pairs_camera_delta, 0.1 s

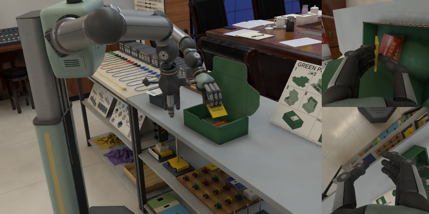R 40 9 1347, 8 84 54, 4 -55 84, 28, tips 0 -24 145, 23 23 146, 0 22 147, -23 22 146. L 230 -13 1593, 37 87 -34, -35 47 81, 2, tips 0 12 145, 23 -7 147, 0 -7 146, -23 -6 147. Base. Camera 738, -7 -92 -38

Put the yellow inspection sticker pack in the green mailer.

R: position x=+0 y=-1 z=+0 rotation rx=+0.1 ry=+0.0 rz=+0.0 grip=-1 thumb thumb_x=+0 thumb_y=+0 thumb_z=+0 index index_x=+0 index_y=+0 index_z=-1 middle middle_x=+0 middle_y=+0 middle_z=+0 ring ring_x=+0 ring_y=-1 ring_z=-1 | L: position x=+7 y=+38 z=+11 rotation rx=-3.3 ry=+0.6 rz=-2.2 grip=-2 thumb thumb_x=+0 thumb_y=-8 thumb_z=-3 index index_x=+0 index_y=+8 index_z=-3 middle middle_x=+0 middle_y=+4 middle_z=-2 ring ring_x=+0 ring_y=+7 ring_z=-3 | base forward=+0 left=+0 turn_left=+0.0
